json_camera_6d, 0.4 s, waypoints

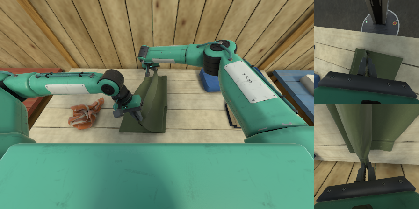R -20 -267 789, 23 6 97, -97 11 22, 8. L -87 64 498, 33 67 67, -94 17 29, 7. Base. Head 0 58. Camera 1436, 0 -53 -85
{"right": {"position": [-0.020, -0.267, 0.789], "rotation": [0.097, 0.991, -0.088, -0.969, 0.114, 0.220], "gripper": 0.008}, "left": {"position": [-0.087, 0.064, 0.498], "rotation": [-0.076, 0.723, -0.687, -0.942, 0.173, 0.286], "gripper": 0.007}, "base": [0.000, 0.000, 0.000], "head": [0.000, 1.011]}

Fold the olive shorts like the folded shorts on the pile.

{"right": {"position": [-0.040, -0.256, 0.806], "rotation": [0.139, 0.988, -0.074, -0.947, 0.154, 0.280], "gripper": 0.008}, "left": {"position": [-0.128, 0.086, 0.533], "rotation": [-0.089, 0.732, -0.675, -0.910, 0.216, 0.354], "gripper": 0.008}, "base": [0.000, 0.000, 0.001], "head": [-0.001, 1.009]}
